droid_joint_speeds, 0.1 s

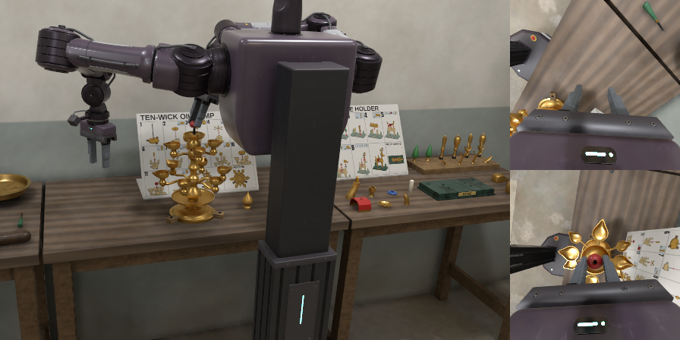R joints 103 8 -96 95 -65 18 -103, 409 130 1091, -9 33 -94, 97 26 0, 29. L joints 114 73 -129 101 -73 4 60, 432 416 973, 0 0 -100, 83 56 0, 48. Torso joints 812. Base. Camera -1130 516 1536, 87 -34 -35, -34 -94 6

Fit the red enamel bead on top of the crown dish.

[-0.04, 0.00, -0.03, 0.02, 0.03, -0.05, -0.01, 0.81, 0.00, 0.00, 0.00, 0.00, 0.00, 0.00, 0.00, 0.56, 0.000, 0.000, 0.000, 0.00]
